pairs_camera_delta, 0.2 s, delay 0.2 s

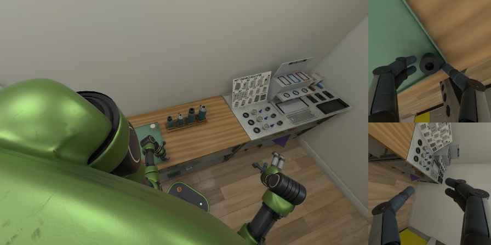R 437 191 619, 52 -37 77, 26 -79 -56, 62, tips 0 -40 146, 12 39 147, -12 39 147. L -171 274 975, 0 54 84, 92 34 -21, 52, tips 0 35 145, 12 -34 147, -12 -34 147. Base. Head 31 58. Camera 1008, 0 -54 -84

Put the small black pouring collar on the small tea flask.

R: position x=+0 y=+0 z=+0 grip=+1 thumb thumb_x=+0 thumb_y=+0 thumb_z=+0 index index_x=+0 index_y=+0 index_z=+0 middle middle_x=+0 middle_y=+0 middle_z=+0 | L: position x=+0 y=+6 z=+8 rotation rx=+0.1 ry=+0.0 rz=+0.0 grip=-14 thumb thumb_x=+0 thumb_y=-12 thumb_z=-1 index index_x=+0 index_y=+8 index_z=-1 middle middle_x=+0 middle_y=+8 middle_z=-1 | head pan=-0.1 tilt=+0.0
